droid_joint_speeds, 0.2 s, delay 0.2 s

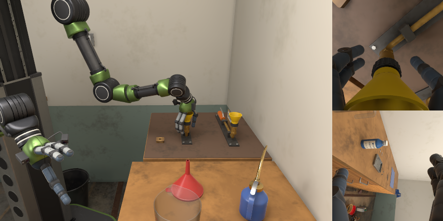R joints 15 -20 137 -1 -81 0, 486 -342 235, 93 -27 -24, 23 -7 97, 126, tips 0 -75 146, 12 74 147, -12 74 147. L joints 5 15 89 -34 -83 -121, 577 322 74, 0 0 -100, 40 92 0, 74, tips 0 46 145, 12 -45 147, -12 -45 147. Torso joints 682. Base. Camera 876 -668 582, -35 86 -38, 93 38 -1

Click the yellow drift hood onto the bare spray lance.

[0.00, 0.01, 0.00, 0.00, -0.01, 0.00, 0.00, 0.000, 0.000, 0.000, 0.000, 0.000, 0.000, 0.000, 0.000, 0.000, 0.00, 0.02, 0.07, 0.01, -0.07, -0.05, 0.41, 0.000, 0.000, 0.000, 0.000, 0.000, 0.000, 0.000, 0.000, 0.000, -0.001, 0.000, 0.000, 0.00]
